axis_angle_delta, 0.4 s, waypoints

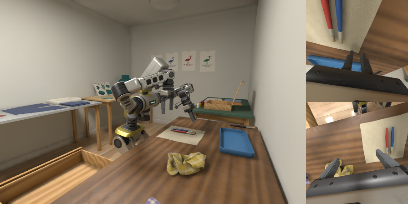R 336 -246 1002, 0 0 -100, 2 100 0, 110. L 435 33 884, 43 0 -90, 1 100 0, 22. Base. Camera 669 -1086 1203, -45 88 -17, 89 46 0

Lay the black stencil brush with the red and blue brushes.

right position: 0.0 0.0 0.0
left position: 11.6 11.1 0.6; rotation: -0.04 -1.00 -0.05 3.3
